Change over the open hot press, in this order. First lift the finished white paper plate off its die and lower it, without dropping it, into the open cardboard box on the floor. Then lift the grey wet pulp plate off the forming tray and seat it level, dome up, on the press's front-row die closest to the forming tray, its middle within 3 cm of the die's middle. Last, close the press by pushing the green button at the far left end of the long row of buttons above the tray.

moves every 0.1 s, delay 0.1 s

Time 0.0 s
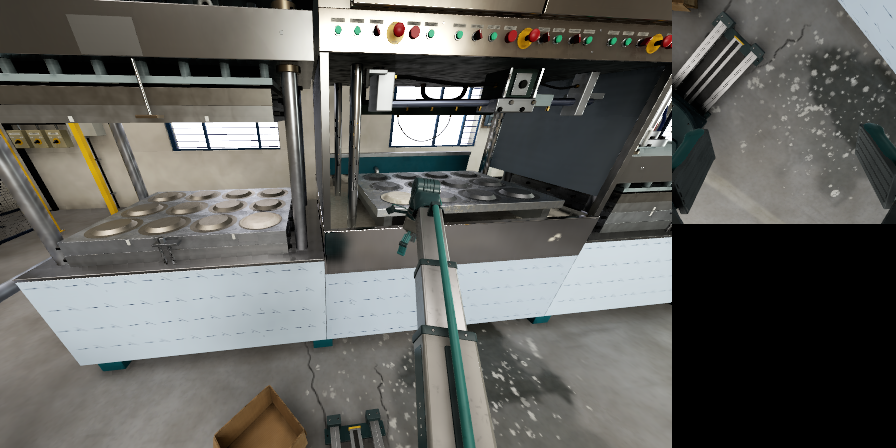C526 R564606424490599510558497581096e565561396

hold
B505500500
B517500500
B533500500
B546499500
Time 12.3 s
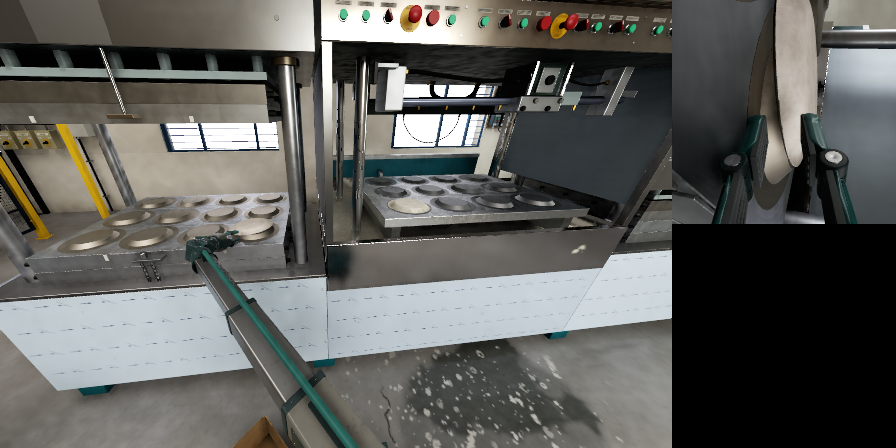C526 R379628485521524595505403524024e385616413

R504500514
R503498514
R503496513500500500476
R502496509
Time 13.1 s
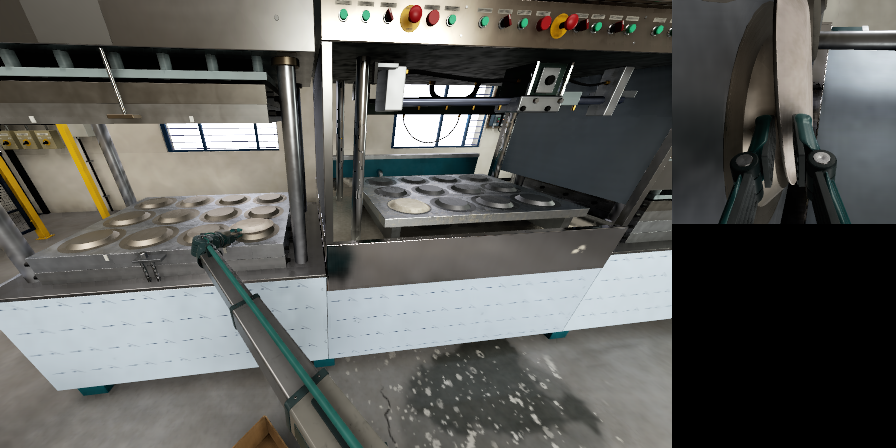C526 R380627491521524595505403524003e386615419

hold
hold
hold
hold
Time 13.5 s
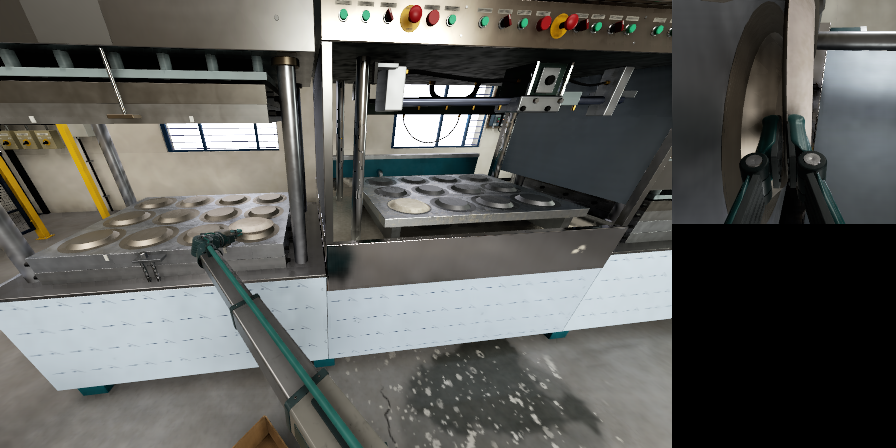C526 R380627491521524595504403523002e386615419

R499486497503500500500
R499473493506500499500
R500464485507499499500
R502464476507496499500
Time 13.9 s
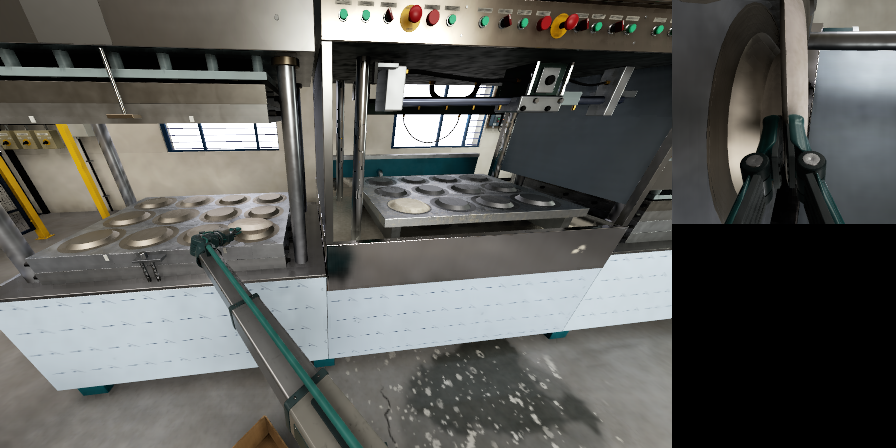C526 R380621489521519596504402519001e386612416

R506474460505492499500
R510486446502488499500
R513494435500485499500
R514498430499484499500
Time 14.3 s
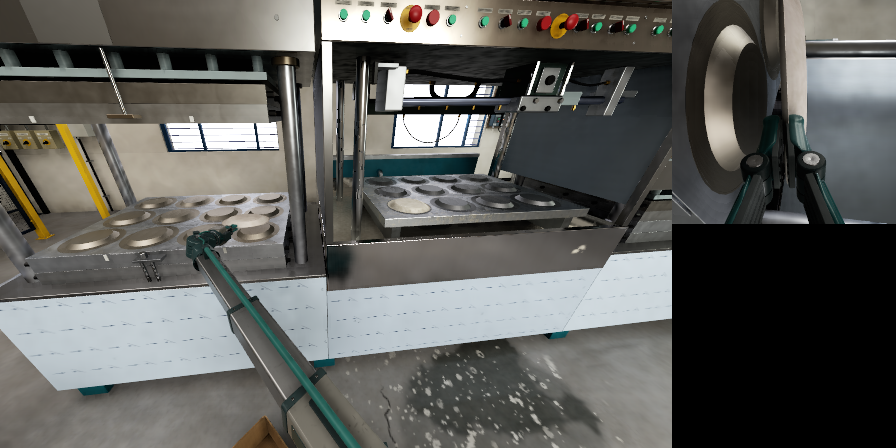C526 R383614471508516598500401516001e395608401

R514499428498484500500
R514500427498483500500
R514500427498483500500
R514501427498483500500
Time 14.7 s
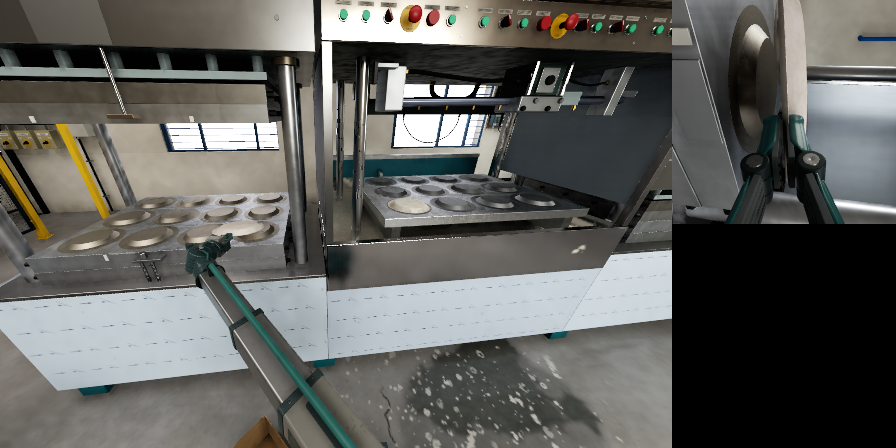C526 R388614448490518598497402518001e410608378

R514501426498483499500
R514502426497483499500
R515506427497483499500
R516511429497483499500
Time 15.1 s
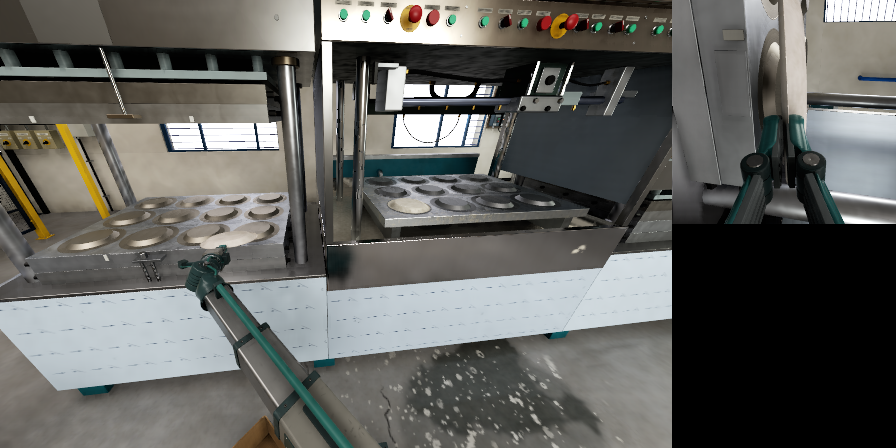C526 R392615425472521594493402520001e425607357

R517519431496482499500
R518527434496482498500
R519537440495482498500
R519547448495483497500
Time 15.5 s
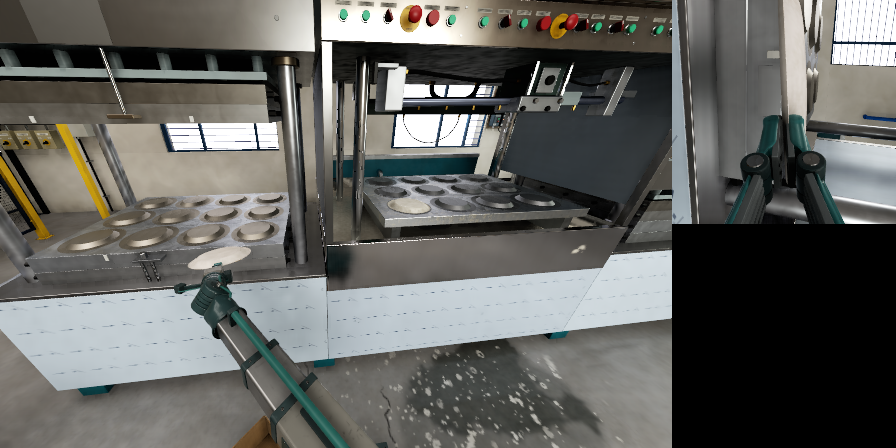C526 R397623406457525587487403522001e441612341

R519556458494484496500
R519563468494486496500
R518568479494488495500
R517571487494490495500
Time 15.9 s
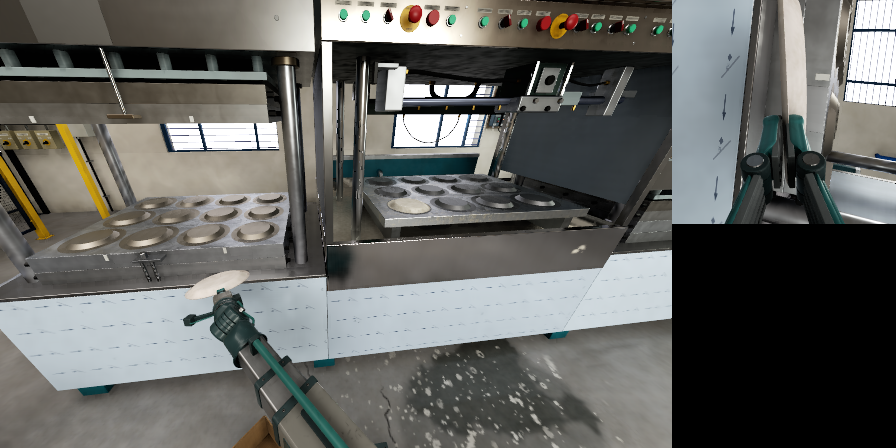C526 R404644394444533576479406525001e453625334

R515572495494491495500
R514573501494492495500
R513574505495493495500
R514574507495494495500
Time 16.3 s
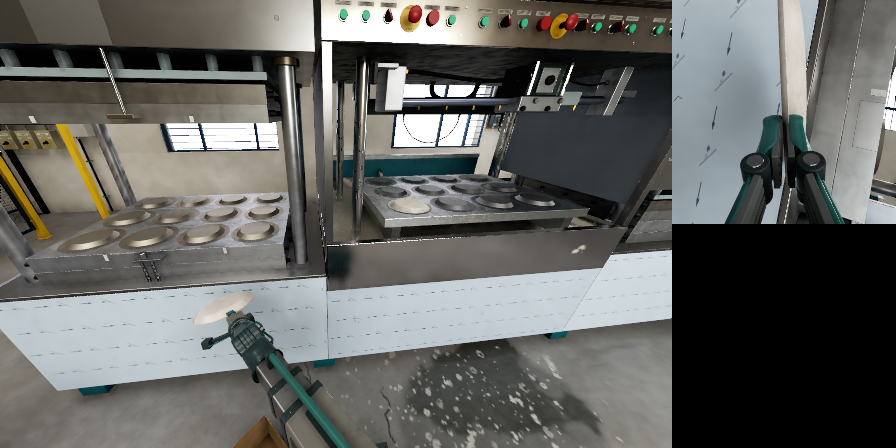C526 R408668394439540569471408528001e460641336

R514574507495494495500
R514573508494495495500
R513573508494494494500
R513574508495494494500
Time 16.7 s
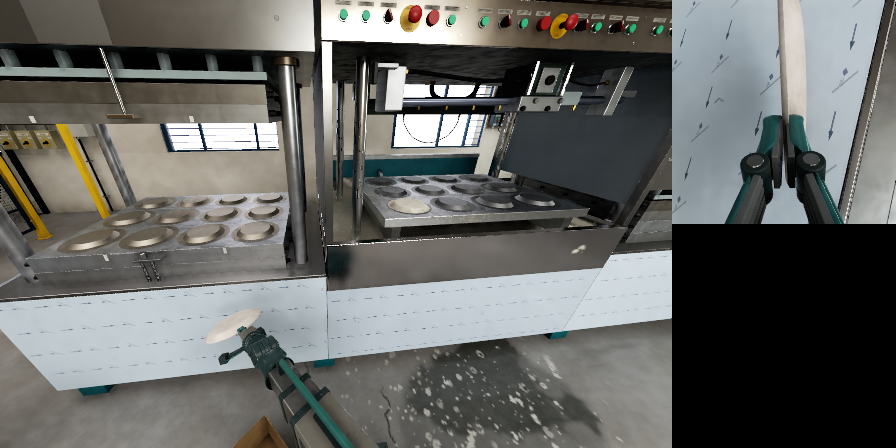C526 R412688396438546563466411531001e464657342

R513574508495494494500
R514573508495494495500
R513573508495494495500
R514573508495494495500
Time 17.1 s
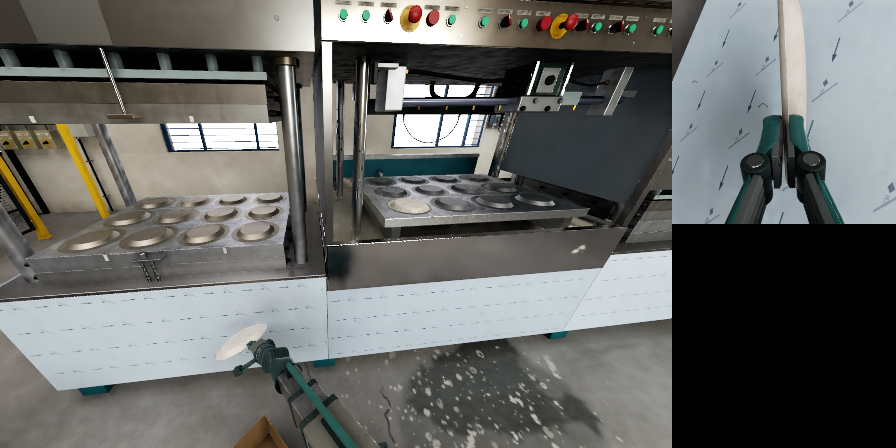C526 R416712399436553556459415533001e467674348

R513574507495494495500
R513574507495494495500
R514574508495494494500
R513573508495494494500
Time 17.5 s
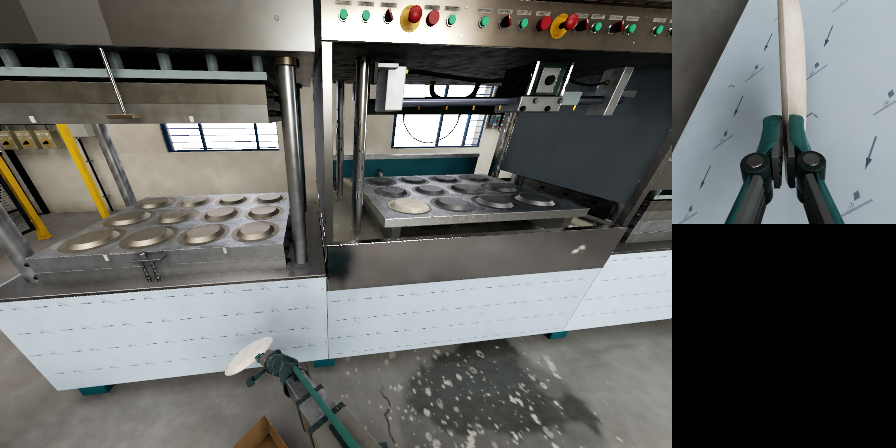C526 R420735401436559549452419534001e470691355

R514572508495495494500
R513570507495495495500
R511562506496495496500
R509551505496496496500
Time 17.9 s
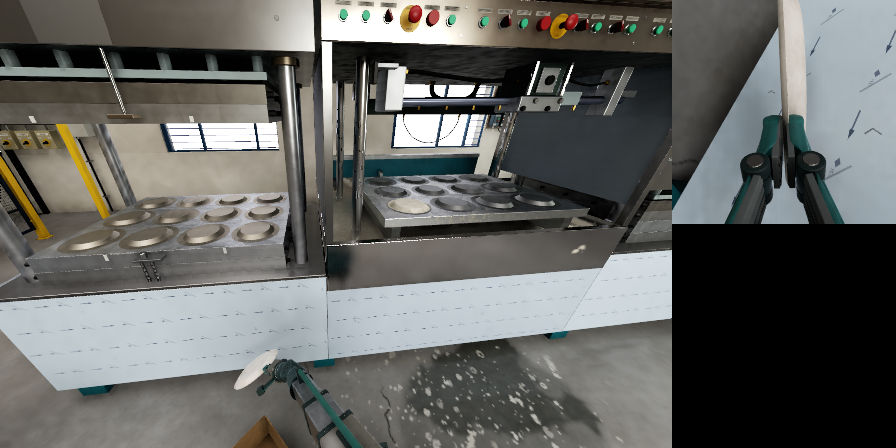C526 R424758404437565543446424535001e472708362

R506533503
hold
hold
R501502500
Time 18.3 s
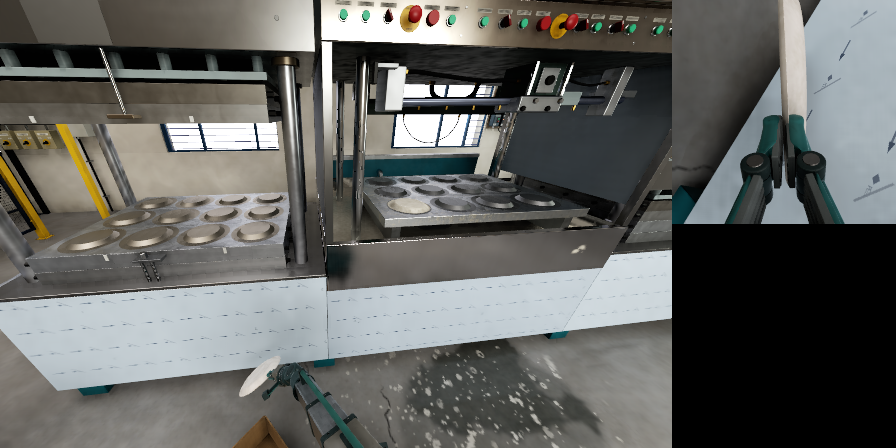C526 R426766405437567540443426536001e473714364

hold
hold
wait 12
B497500500
B490500500
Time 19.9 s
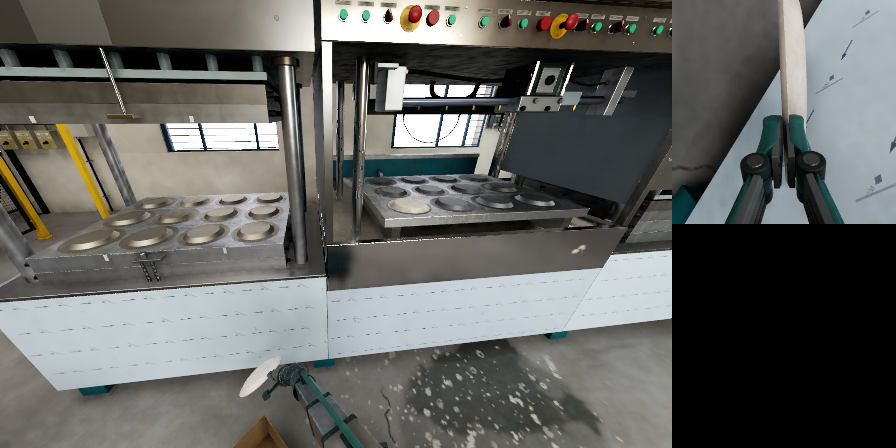C526 R426766404437567540443426536001e473714364

B478500500
B466500500
B456500500
B448501500
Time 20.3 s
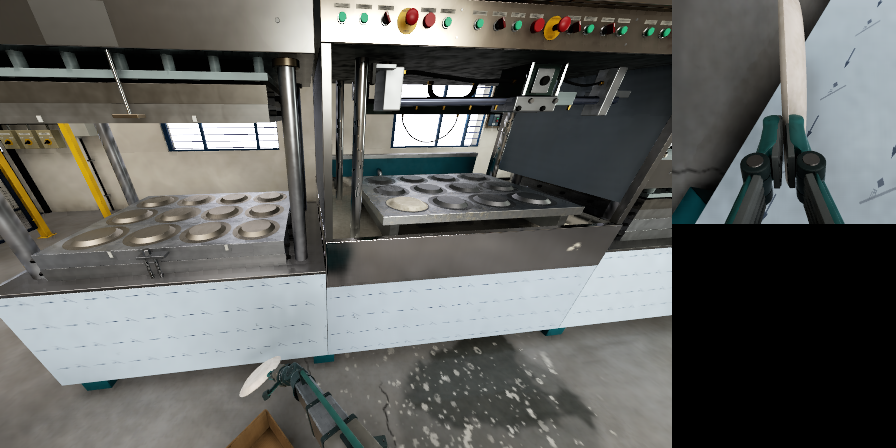C526 R426766404437567539443426536001e473714361

B441501500
B437500500
B435500500
B435500500
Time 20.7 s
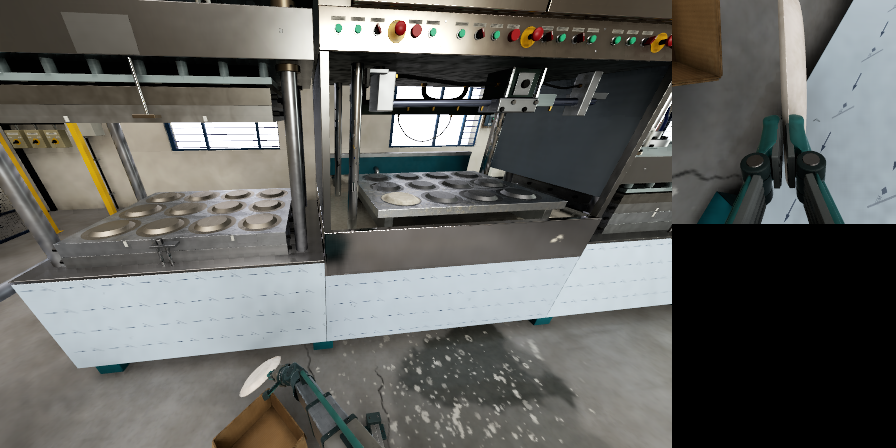C526 R426766405437567540443426536001e473714361

B437501500
B442501500
B449500500
B458500500
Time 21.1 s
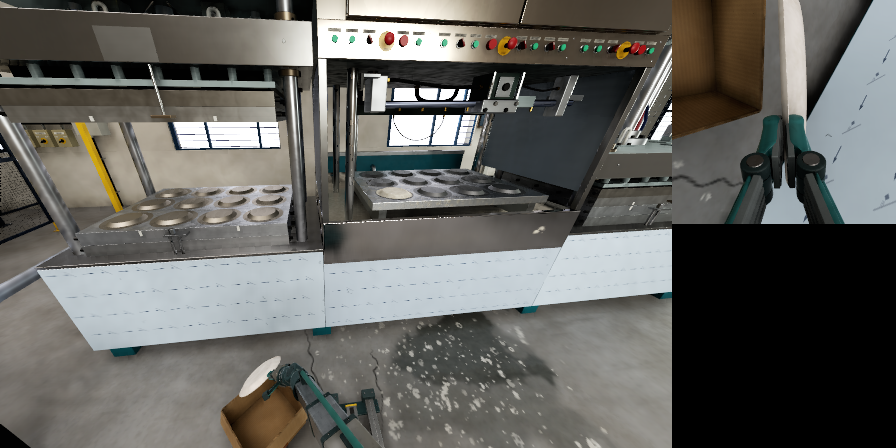C526 R426766405437567540443426536001e473714362

B468500500
B479500500
hold
hold
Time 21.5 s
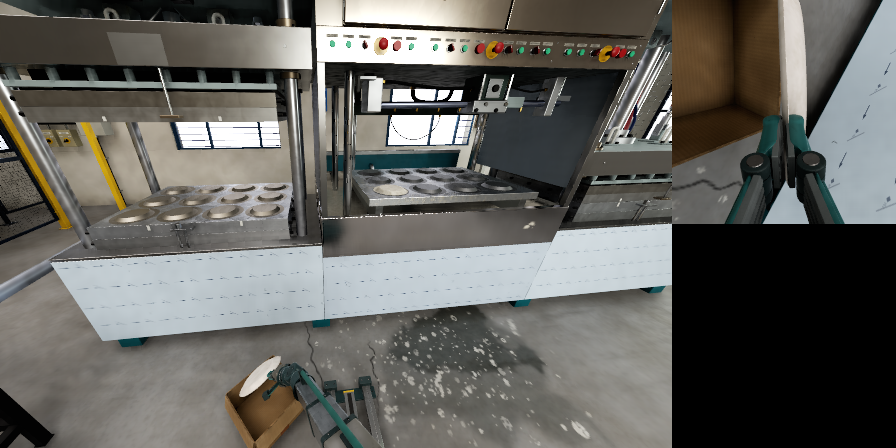C526 R426766405437567540443426536001e473714364

hold
hold
hold
hold
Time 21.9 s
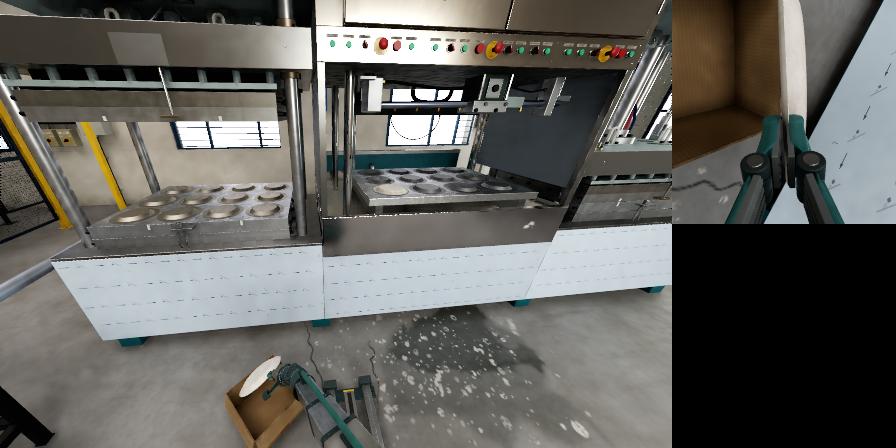C526 R426766405437567540443426536001e473714364

R499517500
R498535501500499500500
R496551502
R495558504
R494560506
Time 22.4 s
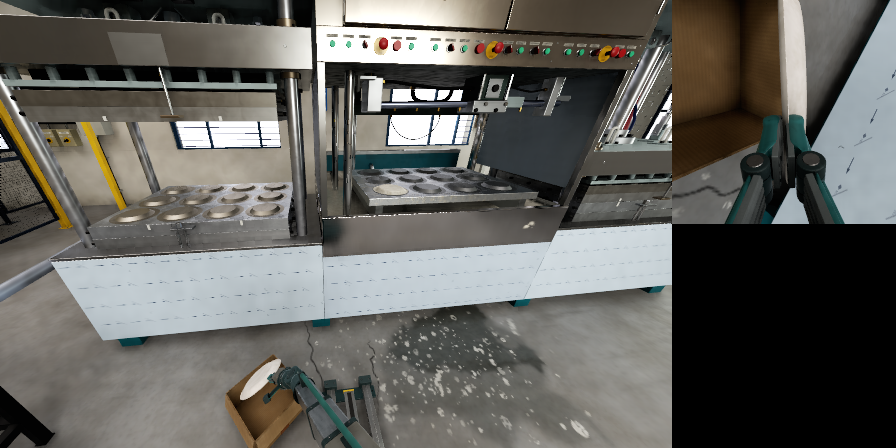C526 R425777405437567539443426535001e471726366

R493561507
R492560507
R492558507
R492550507
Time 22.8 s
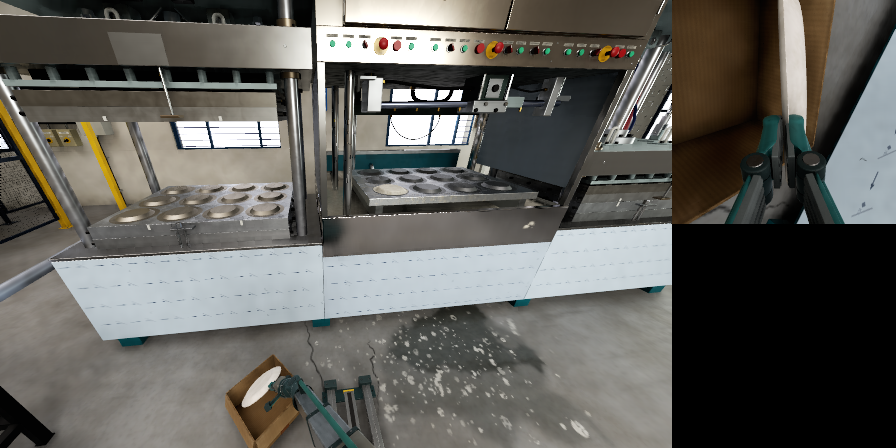C526 R423796407437567539443426535001e469744369

R494542506
R494534505
R495529504
R496521503499500499500
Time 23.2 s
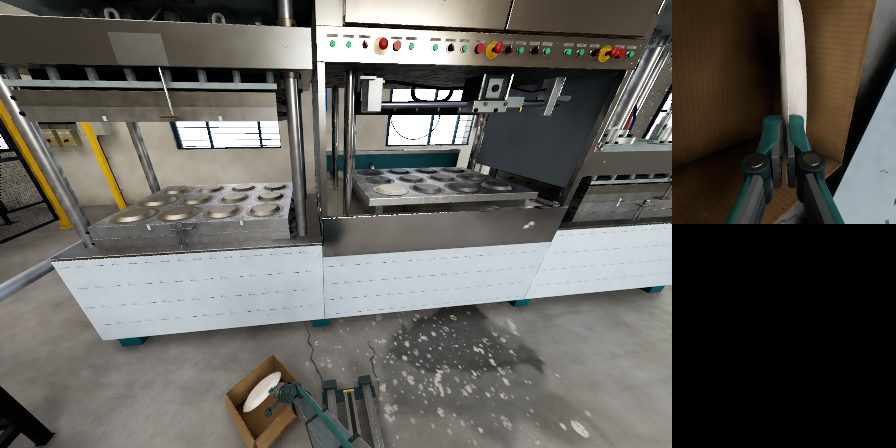C526 R421809409437567539443426535001e466756371

R497514502498500497514
R498511500496500493508
R500513498494500490522
R501519498492500487500
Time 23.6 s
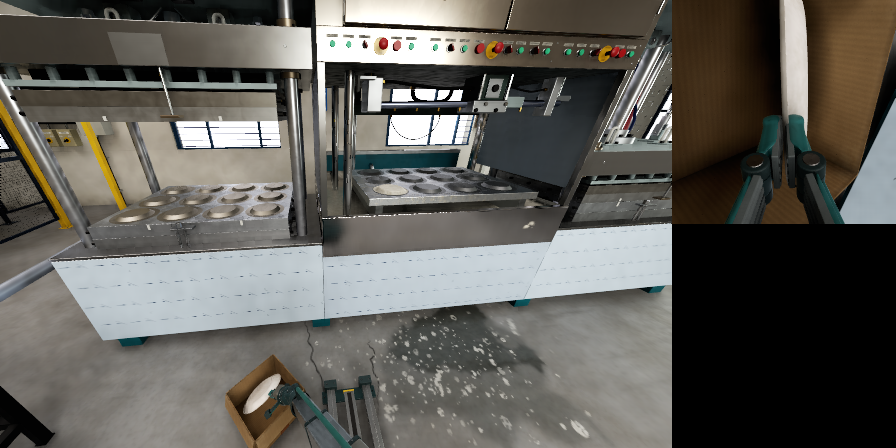C526 R420814409440571537440429537006e464757373

R502523498490500485531
R503529497489500483500
R504534497489500482519
R505539497488500480500
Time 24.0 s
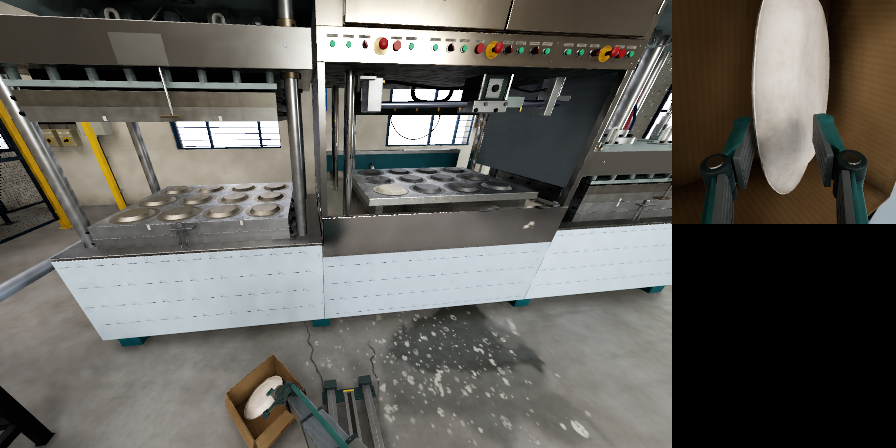C526 R420822408452583529430444543043e457759377

R505543497488500479521
R505544497488500479500
R505543498489501481512
R505534498490501482500
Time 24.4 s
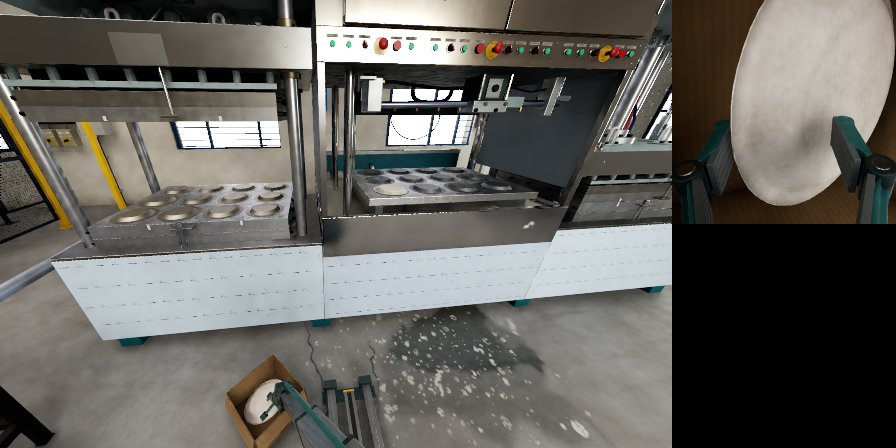C526 R422837407474595516419469550073e448767383

R504524498490500483507
R504515497490500483500
R504511498490500484500
R504507498
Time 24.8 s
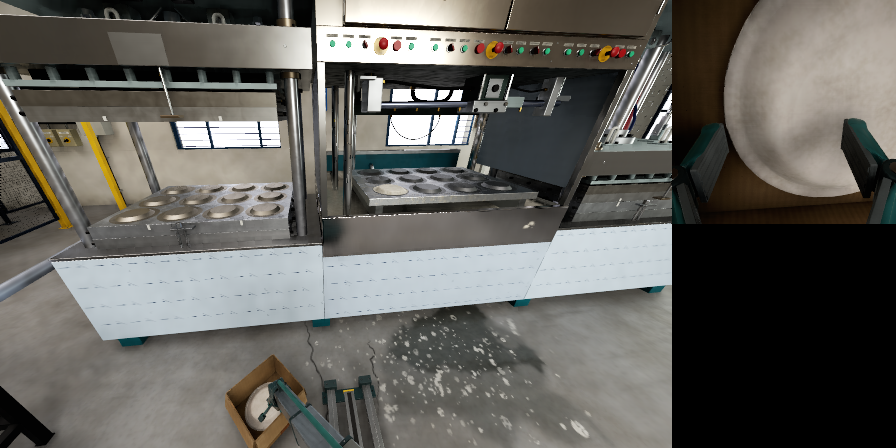C526 R423844407489599507415487552080e439771388

hold
hold
R500500500499500499500
hold
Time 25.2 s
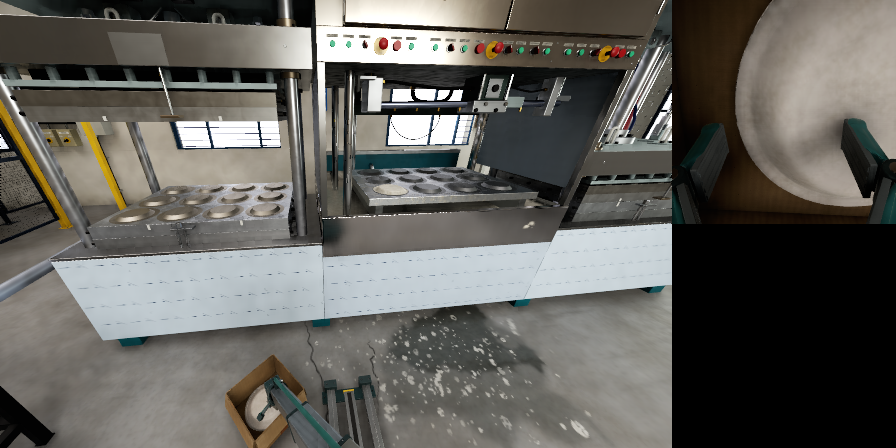C526 R424845406497600502415496552080e437772390

hold
hold
hold
R500496500e499496499
R500489500e500488499
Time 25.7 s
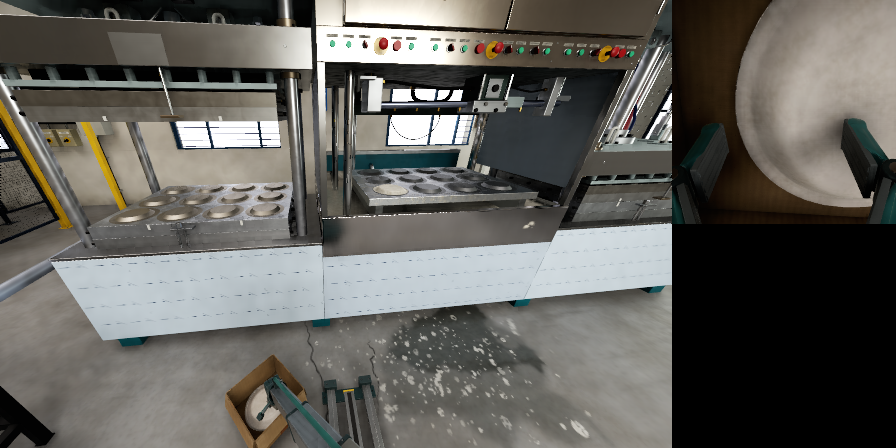C526 R424845406497600502415497552080e437772390

R500479500e500479499
R500470500e500470499
R500464500e500465499
R500462500e500463499
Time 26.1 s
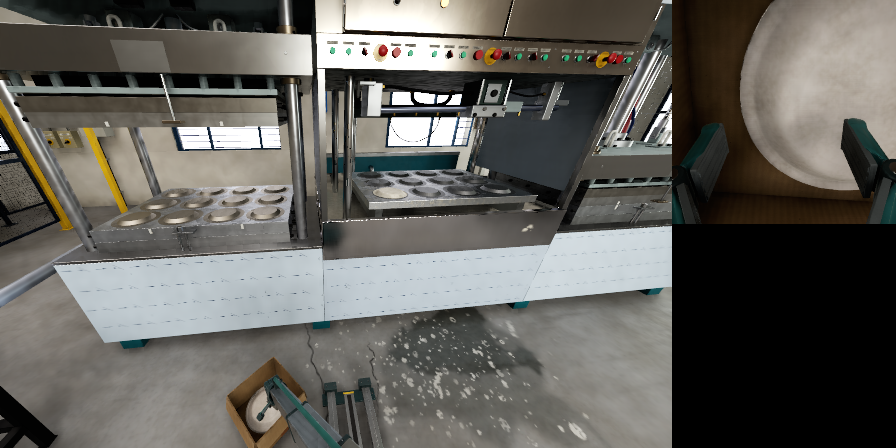C526 R424845406497600502415497552080e437772390

R500464500e500464499
R500467500e500467499
R500472500e500472499
R500479500e499479499
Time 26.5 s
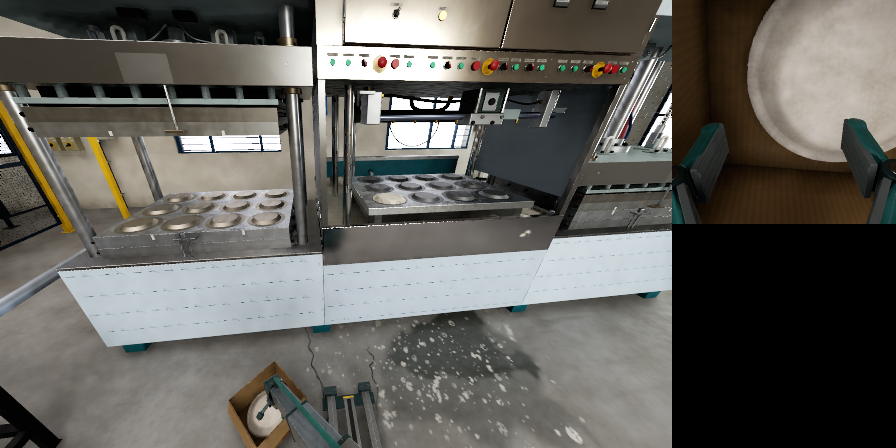C526 R424844406497600502415497552080e437771390

hold
hold
hold
hold
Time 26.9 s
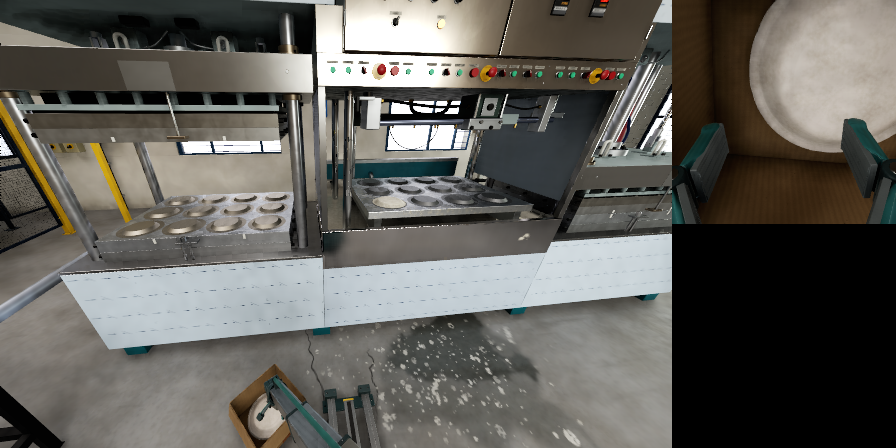C526 R424845406497600502415497552080e437772390

R499482500
R498463501
R498444501
R497433502
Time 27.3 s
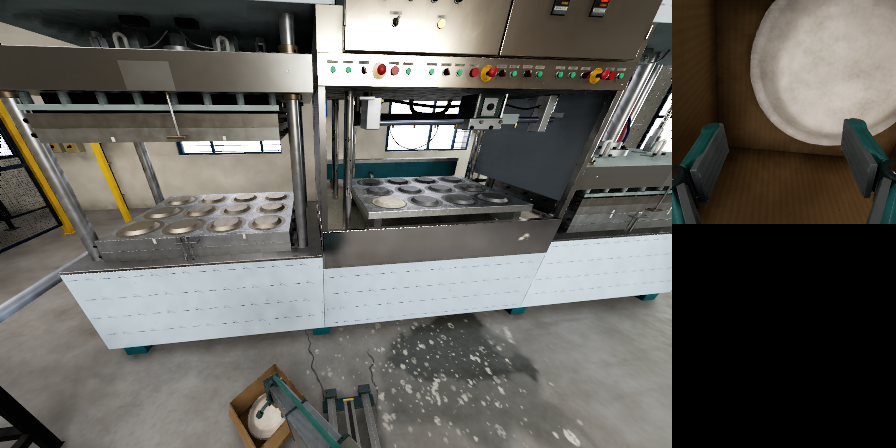C526 R423833407497600502415496552080e437764390

R498428505500501500500
R498427509500502501460
R501429517501504502460
R503432526501507504460
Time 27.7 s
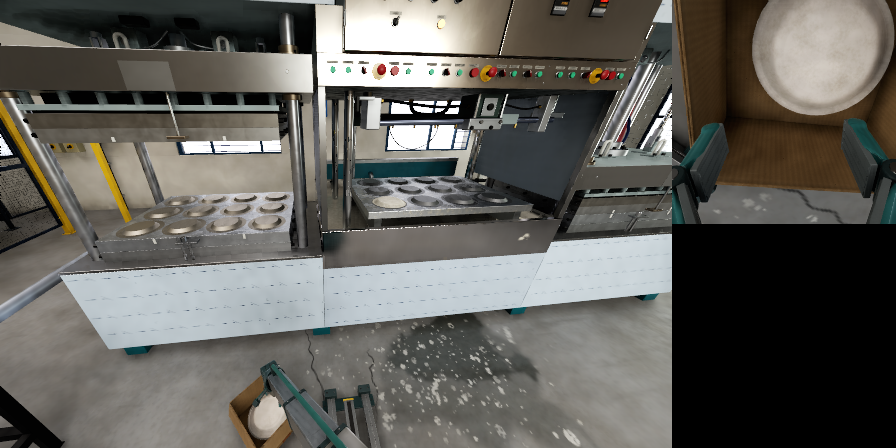C526 R423813409496600502416496554080e437743391

R506437537501510506500
R508442544500512508460
R510446550501513509460
R512449554501514509467
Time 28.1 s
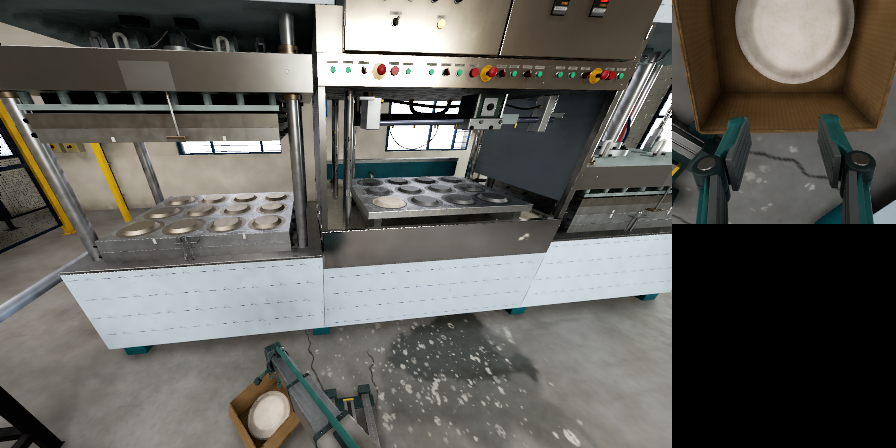C526 R425794422489599504423489563040e443725401

R514450555501515509500
R516450555501515509500
R518450554501515509500
R520451552501515509500
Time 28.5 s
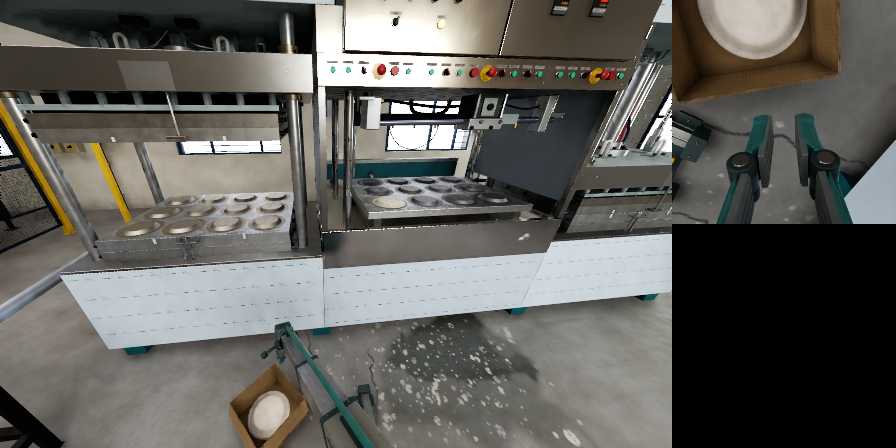C526 R429778439480598507436482575016e452712415

R522450552501515510500
R525450551502514510500
R527450550502514510500
R529450549502514509500
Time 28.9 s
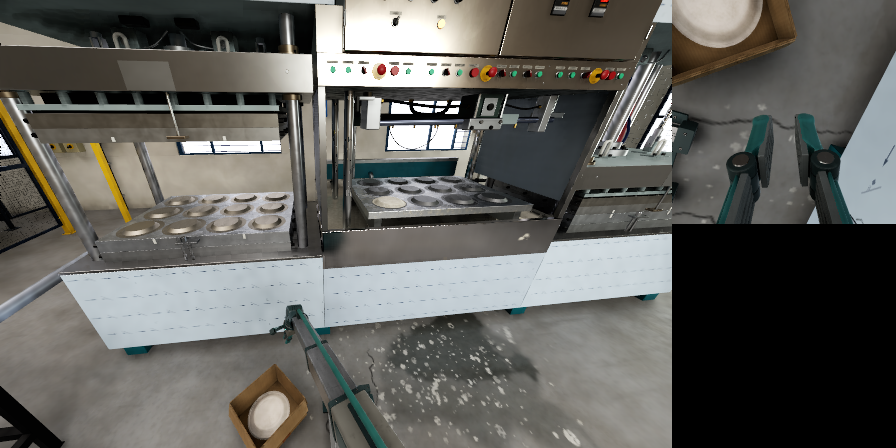C526 R437762455471595512451475584016e463699427

R531450547501514509500
R532450546501514510500
R534450544501514510500
R536450543501513510500
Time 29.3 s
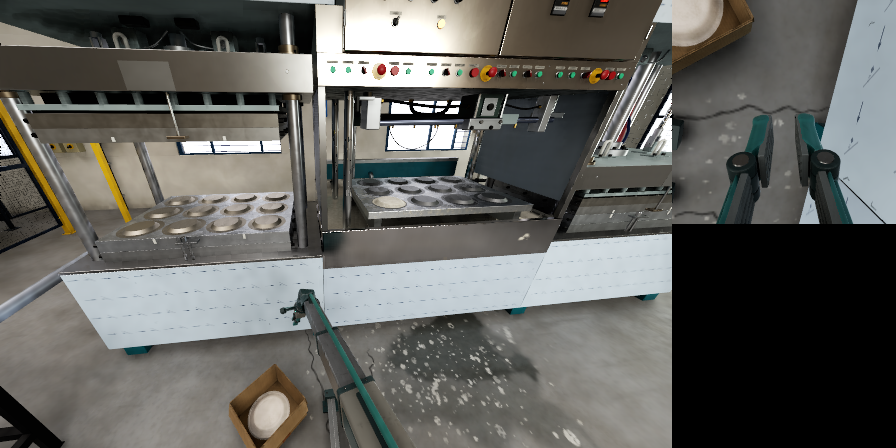C526 R447746470464591518468470590016e475687437

R538450542501513510500
R540450541501513510500
R541451539501513510500
R542451537501513509500
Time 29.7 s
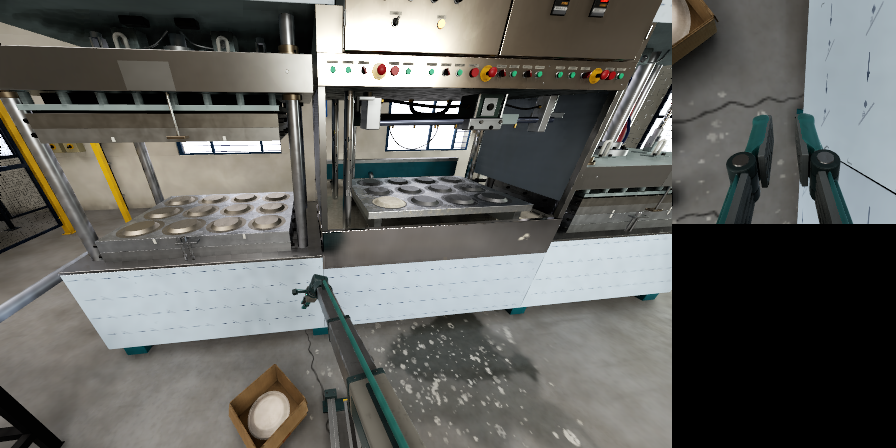C526 R461728485456586525487466593016e490675446

R545451536501512509500
R546450535502512510500
R547451533502512510500
R548451531502512510500
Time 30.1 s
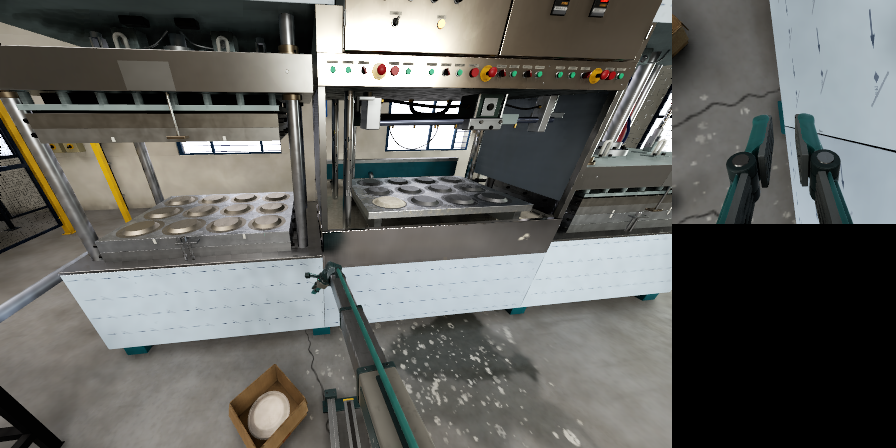C526 R475712496451581533503464593016e505664453

R549452529501512510500
R551452528501512510500
R553452526501512510500
R553453525501511510500
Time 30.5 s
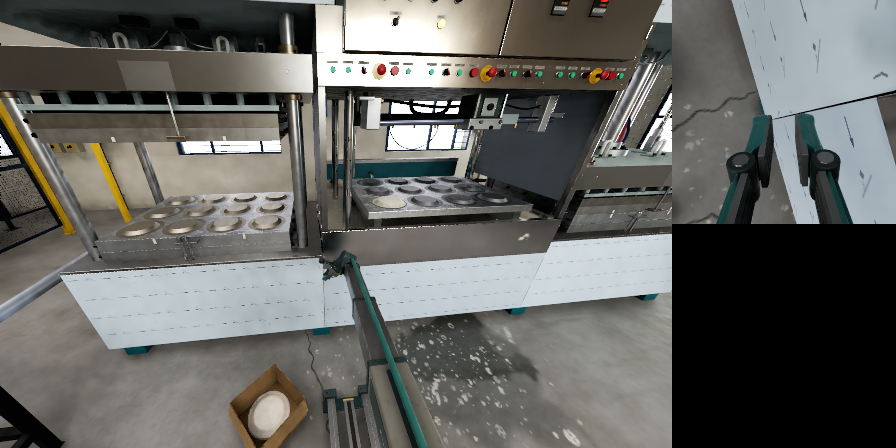C526 R489699504448576539517464592016e521653457

R554453523502511510500
R555454521502511510500
R556454519502511510500
R557454518501511510500
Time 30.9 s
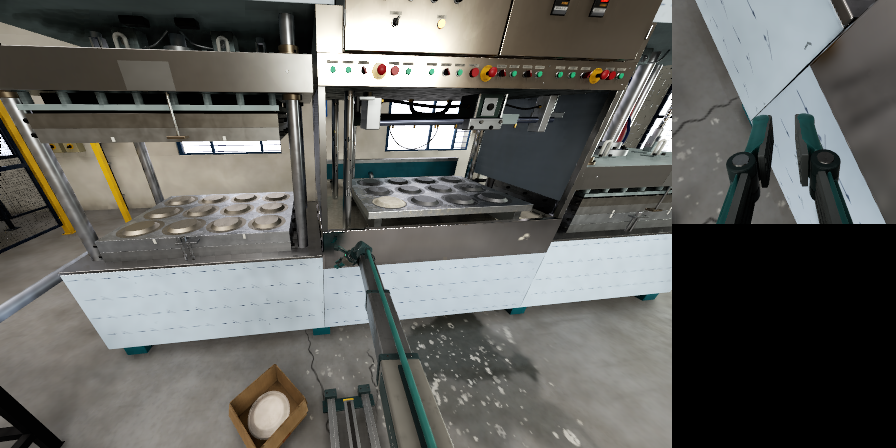C526 R507684511445569547532466588016e538643460

R559455516501511510500
R559454515502511510500
R560455512502510510500
R560456511502510510500
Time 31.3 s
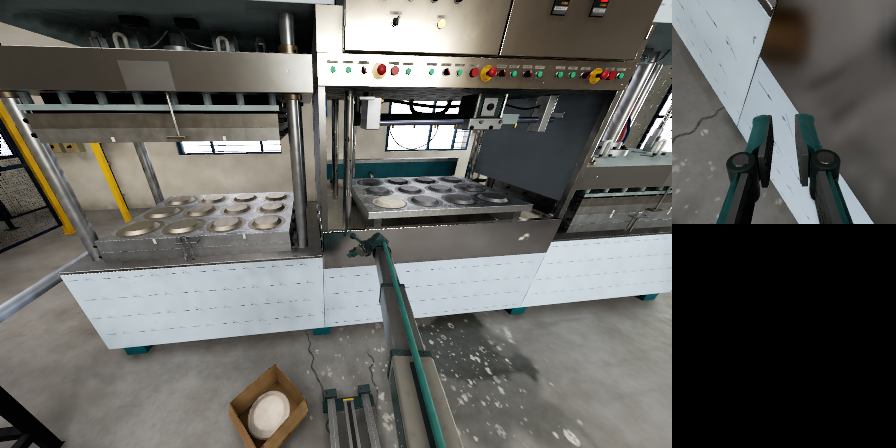C526 R525669516444562554546469583016e555634460

R561456509502510510500
R561457507502510510500
R563457505502510510500
R563458504502510510500
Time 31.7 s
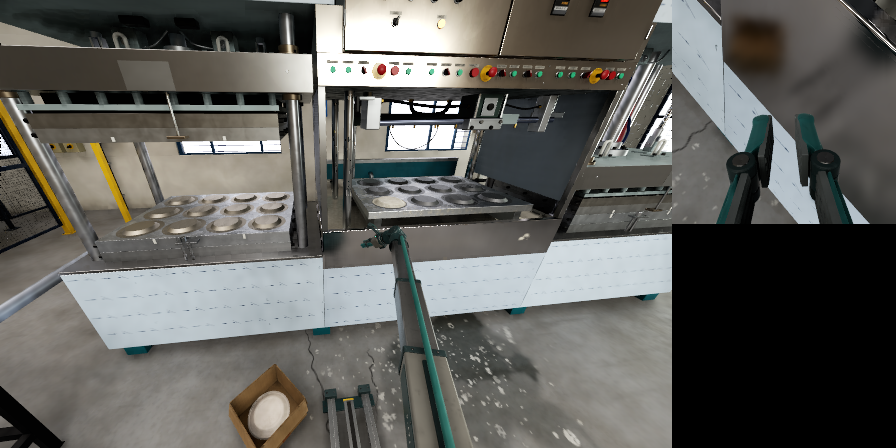C526 R547654519444554562559474576016e573625459

R563459502502510511500
R563460500502509511500
R564460498503509510500
R564461496503509510500
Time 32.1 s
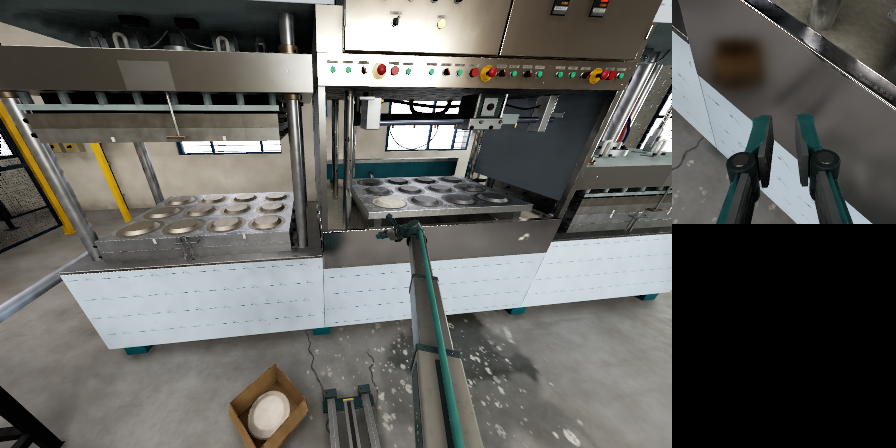C526 R565642519444547568568479570016e591617456

R565461495503509510500
R565461493502509511500
R565462491502508511500
R565464489503508511500
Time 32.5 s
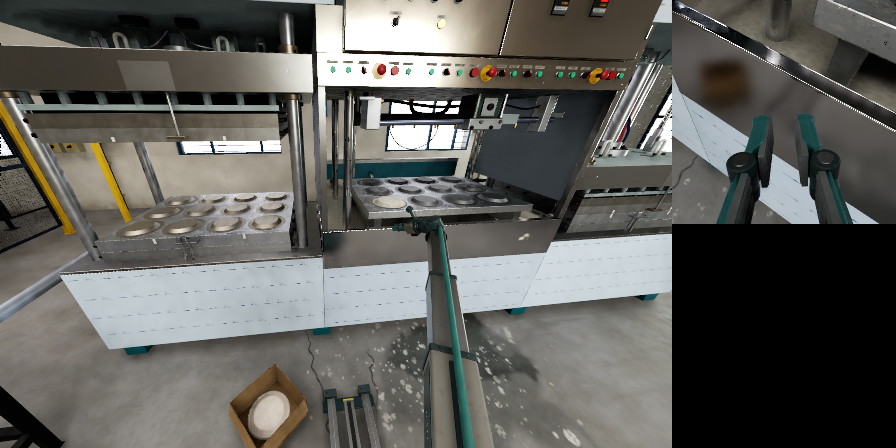C526 R588629517447538575578487562016e608610451

R565465488503508510500
R565465487503508510500
R564465486503508510500
R563467485503508510500
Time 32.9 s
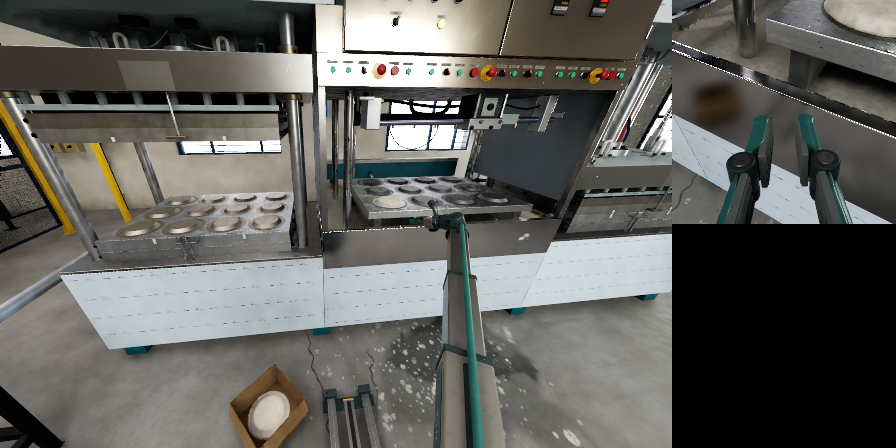C526 R607619513449531580583493555016e625604445

R555471486502507509500
R545476489502506507500
R529484493
R515492497
